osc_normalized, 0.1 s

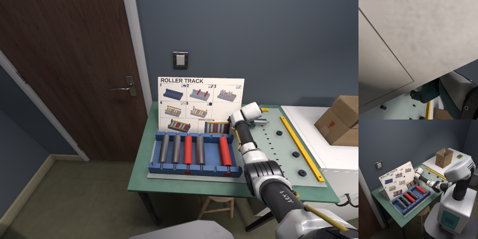R 579 -555 35, -10 -52 -85, 96 -26 5, 45, tips 15 17 125, 24 77 125, 6 77 125, -10 40 66, -21 39 59. Base. Camera 72 -22 653, 69 -14 -71, -20 -98 0

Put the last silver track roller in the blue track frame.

[0.000, 0.000, 0.000, 0.000, 0.000, 0.000, 0.06, 0.000, 0.000, 0.000, 0.000, 0.000, 0.000, 0.000, 0.000, 0.000, 0.000, 0.000, 0.000, 0.000, 0.000, 0.000, 0.000, 0.000, 0.000]
